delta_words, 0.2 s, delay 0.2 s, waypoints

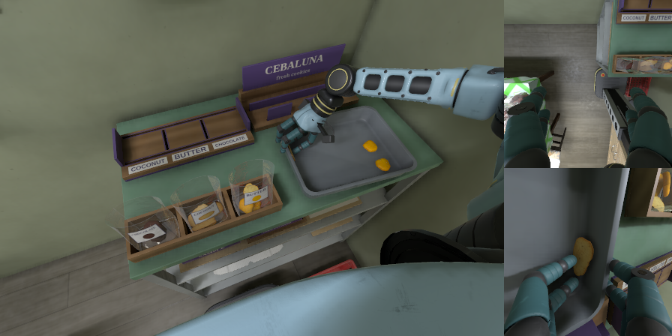R 103 528 417, -48 87 -14, -81 -50 -32, 31, tips 19 -23 131, 19 24 131, -19 23 131, -19 -22 131. L -394 198 81, 0 100 0, 94 0 34, 112, tips 19 66 131, 19 -66 131, -19 -66 131, -19 66 131. Base. Head -20 57. Camera 1418, 0 84 54, 100 0 0

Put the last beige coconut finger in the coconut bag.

R right 0 close 5t499503500i500499499m500496500r500504500 L right 1 tipaway 0 B500500500 E502498
